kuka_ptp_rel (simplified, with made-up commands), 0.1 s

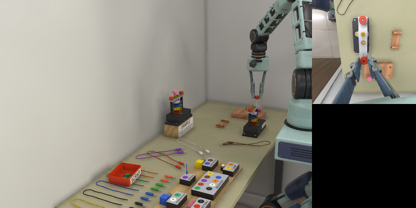R joints 71 29 21 103 -13 50 -147, 314 -395 834, 0 -1 -100, 97 24 0, 20. Torso joints 236. Base. Camera -141 1310 1358, 49 -82 -31, -86 -50 -5

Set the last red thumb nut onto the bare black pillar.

PTP_REL {A1 0.48, A2 -0.15, A3 0.67, A4 0.89, A5 -0.52, A6 -0.79, A7 -2.67}
GRIP(12.4)
